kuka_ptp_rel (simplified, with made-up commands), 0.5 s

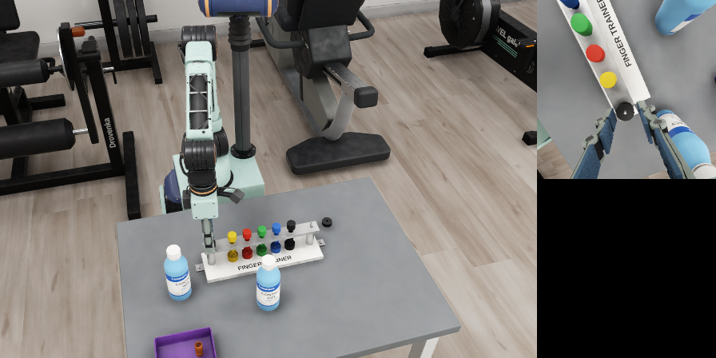R joints -10 2 -21 109 1 70 88, 410 -65 1006, 0 0 -100, 99 -16 0, 39. Torso joints 243. Base. Camera 1325 -162 2034, -72 20 -67, 26 97 1

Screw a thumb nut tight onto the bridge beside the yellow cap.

PTP_REL {A1 1.73, A2 0.31, A3 1.74, A4 -0.31, A5 0.02, A6 0.33, A7 -59.56}
